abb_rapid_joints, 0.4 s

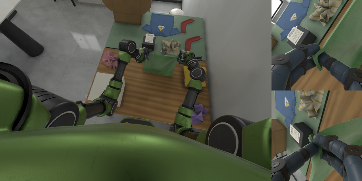R joints 11 -3 115 53 -40 128, 627 -227 247, 69 19 -69, -64 -29 -72, 0, tips 0 -5 144, 12 3 146, -12 5 147. L joints -14 13 107 31 -99 31, 626 7 245, 75 -35 -57, -66 -46 -59, 0, tips 0 7 145, 12 -4 147, -12 -4 147. Torso joints 672. Base. Camera 89 8 871, 35 5 -93, 15 -99 0
T_ROB_R: MoveAbsJ [11.4,-2.6,114.8,52.9,-40.2,127.9], vmax, fine, tool0;
T_ROB_R: g_MoveTo 0.0;
T_ROB_R: Set_thumb [0.0,-4.6,143.9];
T_ROB_R: Set_index [11.5,3.3,146.1];
T_ROB_R: Set_middle [-11.5,4.8,147.1];
T_ROB_L: MoveAbsJ [-13.7,12.8,107.1,31.3,-99.5,30.7], vmax, fine, tool0;
T_ROB_L: g_MoveTo 0.0;
T_ROB_L: Set_thumb [0.0,6.8,145.3];
T_ROB_L: Set_index [11.5,-4.0,147.0];
T_ROB_L: Set_middle [-11.5,-4.4,147.3];
Set_torso [671.8];
Set_base [0.0,0.0,0.0];

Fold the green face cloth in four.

T_ROB_R: MoveAbsJ [10.6,1.1,106.2,56.5,-36.9,122.6], vmax, fine, tool0;
T_ROB_R: Set_thumb [0.0,24.6,124.7];
T_ROB_R: Set_index [11.5,-20.3,132.4];
T_ROB_R: Set_middle [-11.5,-21.4,131.1];
T_ROB_L: MoveAbsJ [-12.9,16.1,97.8,30.9,-95.7,27.4], vmax, fine, tool0;
T_ROB_L: g_MoveTo 0.3;
T_ROB_L: Set_thumb [0.0,-25.4,124.5];
T_ROB_L: Set_index [11.5,21.1,132.0];
T_ROB_L: Set_middle [-11.5,21.5,132.0];
Set_base [-0.2,-0.1,0.0];
